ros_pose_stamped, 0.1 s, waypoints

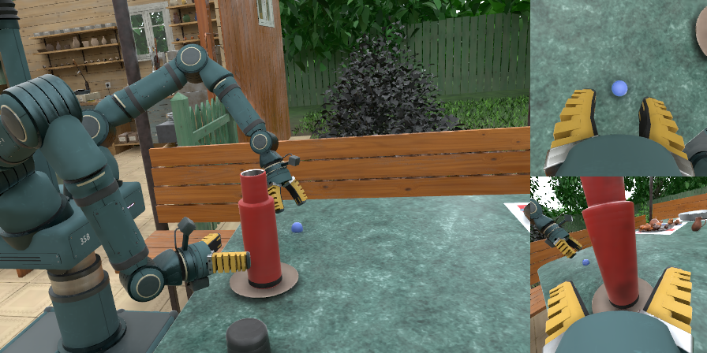R 577 -177 108, 70 71 -5, 71 -70 0, 87. L 639 172 72, 37 -34 -87, -68 -73 0, 57. Camera 848 -947 496, -23 93 -28, 97 21 -10
right_pose: {position: {x: 0.5768, y: -0.1768, z: 0.1081}, orientation: {x: -0.669, y: -0.281, z: -0.636, w: 0.264}}
right_gripper: {position: 0.0870}
left_pose: {position: {x: 0.6391, y: 0.1716, z: 0.0717}, orientation: {x: 0.899, y: -0.352, z: 0.241, w: 0.096}}
left_gripper: {position: 0.0570}

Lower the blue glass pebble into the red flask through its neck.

right_pose: {position: {x: 0.5824, y: -0.1711, z: 0.1079}, orientation: {x: -0.669, y: -0.281, z: -0.636, w: 0.263}}
left_pose: {position: {x: 0.6422, y: 0.1681, z: 0.0652}, orientation: {x: 0.899, y: -0.352, z: 0.241, w: 0.096}}
left_gripper: {position: 0.0558}
